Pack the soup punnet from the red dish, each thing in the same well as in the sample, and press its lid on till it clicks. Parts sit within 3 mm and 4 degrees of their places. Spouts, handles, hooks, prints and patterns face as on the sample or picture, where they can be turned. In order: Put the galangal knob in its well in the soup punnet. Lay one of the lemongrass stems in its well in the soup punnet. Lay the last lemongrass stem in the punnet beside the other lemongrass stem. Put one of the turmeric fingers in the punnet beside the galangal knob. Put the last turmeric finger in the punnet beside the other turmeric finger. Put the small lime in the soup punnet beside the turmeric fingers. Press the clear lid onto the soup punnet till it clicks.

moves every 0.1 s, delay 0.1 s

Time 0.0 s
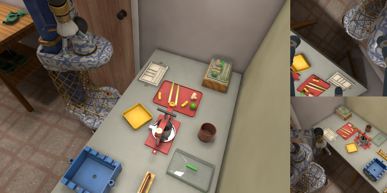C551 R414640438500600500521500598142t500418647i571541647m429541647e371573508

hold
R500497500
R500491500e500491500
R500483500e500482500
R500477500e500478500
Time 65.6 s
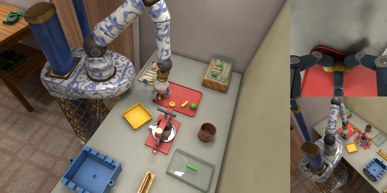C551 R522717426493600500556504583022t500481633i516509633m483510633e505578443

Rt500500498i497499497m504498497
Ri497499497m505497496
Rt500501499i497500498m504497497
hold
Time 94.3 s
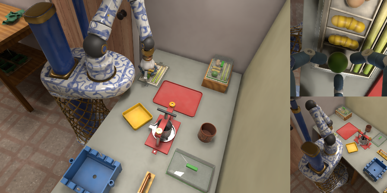C551 R504713465500600501576500435044t500470632i526515633m474515633e475579490

R506460493500496500500e475473483
R512459486500492500500
R521465475500487500500
R530475465499484500500
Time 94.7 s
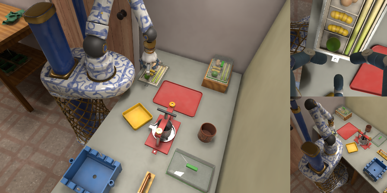C551 R508696461500600501581500442044t500470632i526515633m474515633e466568482

R539486457499482500500
R544495452499480500500e542509483
R546499450500480500500e546514481
R546500450500480500500
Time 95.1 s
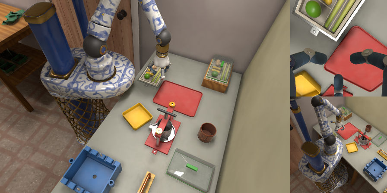C551 R525691442500600501594500467044t500470632i526515633m474515633e477567473

R546500448499480500500
R546500447499480499500
R544500447500481499500e537520467
R542500445500481499500e534522466
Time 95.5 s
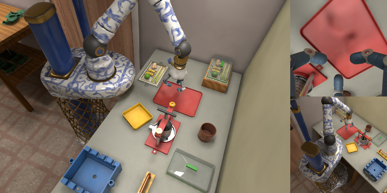C551 R545691419499600500600501496044t500470632i526515633m474515633e496575461

R539500443500480499500e531523461
R535500441500480499500e526522457
R531499438500480499500e522523454
R526499436500480498500e518524452
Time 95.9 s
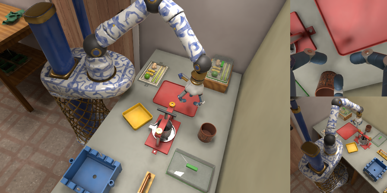C551 R562691394499600501596501526044t500470632i526515633m474515633e510585444

R518500434500480498500
R511500432499480499500
R503500431499481499500
R495500432500481499500
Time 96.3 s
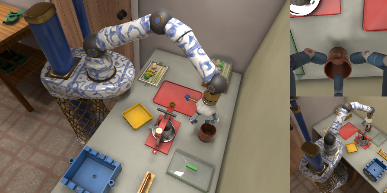C551 R568691364499600500584501554044t500470632i526515633m474515633e516596421

R487501433500480498500e493521450
R481504436500480498500
R478508442499480499500
R477511449499482499500
